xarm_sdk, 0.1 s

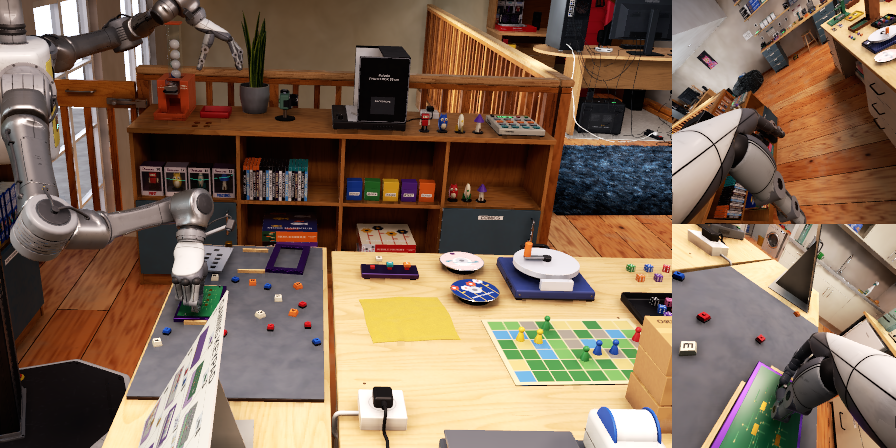R 383 -552 32, 4 -1 -100, -39 -92 0, 0, tips 18 38 123, 20 60 124, 7 48 68, -11 46 60. L 618 213 439, 0 0 -100, -100 0 0, 104, tips 9 10 133, 25 -112 135, 6 -113 135, -11 -113 131. Base. Camera 142 -1939 804, 35 86 -37, 93 -37 4
right.set_servo_cartesian([382.8, -552.5, 32.1, -179.7, -2.2, -23.1])
right.set_gripper_position(0)
right.move_thumb(17.6, 38.3, 122.6)
right.move_index(19.7, 59.8, 123.8)
right.move_middle(6.9, 48.2, 68.0)
right.move_ring(-10.7, 45.8, 60.0)
left.set_servo_cartesian([618.2, 213.3, 439.2, 179.9, 0.1, -90.0])
left.set_gripper_position(850)
left.move_thumb(8.8, 10.0, 133.1)
left.move_index(24.9, -112.4, 134.9)
left.move_middle(6.5, -112.6, 135.3)
left.move_ring(-11.3, -113.2, 131.3)
base.move(0.0, 0.0, 0.0)

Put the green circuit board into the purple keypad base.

right.set_servo_cartesian([382.5, -552.5, 30.0, -179.7, -2.2, -23.1])
right.move_thumb(18.6, 49.9, 118.2)
right.move_index(21.3, 49.1, 118.4)
right.move_middle(6.9, 48.2, 67.9)
right.move_ring(-10.7, 45.9, 60.0)
left.set_servo_cartesian([618.1, 213.3, 439.2, 179.9, 0.0, -90.0])
base.move(0.0, 0.1, 0.0)
